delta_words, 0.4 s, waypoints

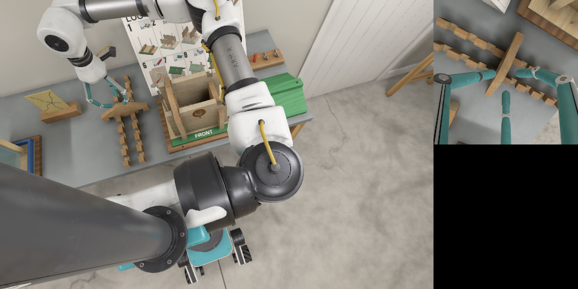R -378 677 437, 0 100 -1, 26 -1 -97, 40, tips 0 -26 199, 23 13 200, -22 13 199. Base. Camera 792, -3 93 36, 100 3 0

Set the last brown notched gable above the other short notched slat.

R left 4 down 46 ccw 2 close 1t500499500i500500500m500500500 B500500500
